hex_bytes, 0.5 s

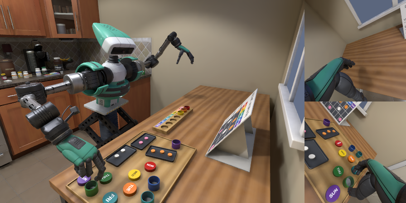R -196 386 408, 0 100 0, 97 0 -23, 45, tips 15 17 124, 24 77 125, 6 77 125, -10 40 66, -22 39 60. L 258 155 1334, 1 100 0, -100 1 1, 96, tips 15 12 123, 21 -106 124, 4 -106 125, -13 -107 122, -28 -104 102. Base. Camera 464, 0 34 94, 100 0 0

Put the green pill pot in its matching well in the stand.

7C97EB80680080080088A800800800800800800800800800800800800800800800800800800800800800000800800800800800800800800800800800800800800800800800800
